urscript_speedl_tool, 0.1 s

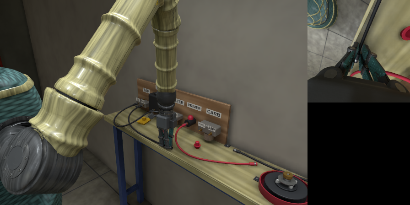R 48 541 879, -1 100 -1, 62 1 79, 12. Camera 565, -1 36 93, 100 2 0

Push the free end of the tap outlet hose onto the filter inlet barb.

speedl(in_tool([-0.003, 0.037, -0.005, -0.04, 0.00, 0.34]), a=5)
rq_move(235)
